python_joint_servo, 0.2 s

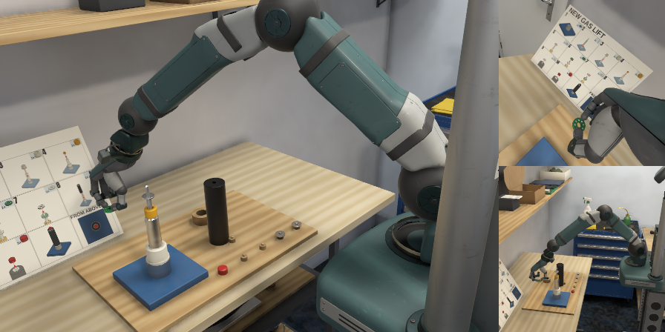R joints -26 38 89 23 16, 624 298 161, -16 11 -98, 97 22 -13, 10, tips 18 29 107, 18 63 108, 6 44 67. Torso joints 655. Base. Camera -250 625 665, 70 -57 -43, -65 -76 -5
arm.servo_j([-0.449, 0.667, 1.550, 0.399, 0.277])
arm.gripper.move(0.010)
arm.move_thumb(0.018, 0.029, 0.107)
arm.move_index(0.018, 0.063, 0.108)
arm.move_middle(0.006, 0.044, 0.067)
torso.move(0.655)
base.move(0.000, 0.000, 0.000)

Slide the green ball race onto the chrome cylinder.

arm.servo_j([-0.472, 0.525, 1.639, 0.452, 0.274])
arm.gripper.move(0.000)
arm.move_thumb(0.018, 0.032, 0.105)
arm.move_index(0.019, 0.058, 0.106)
arm.move_middle(0.006, 0.044, 0.066)
